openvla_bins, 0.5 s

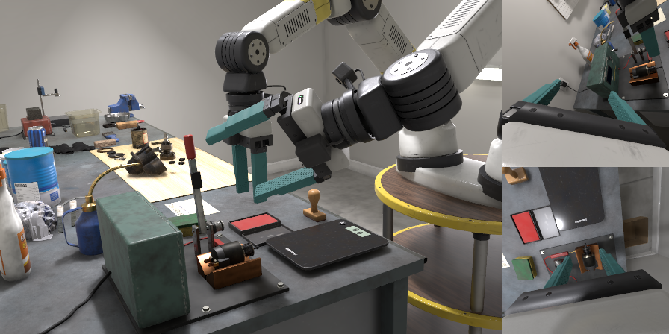R 0 46 963, 6 96 27, 46 21 -86, 62. L -14 -4 710, -83 33 46, 55 65 52, 110. Camera 470, -6 -96 -27

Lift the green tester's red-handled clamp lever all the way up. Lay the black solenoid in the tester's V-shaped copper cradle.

done
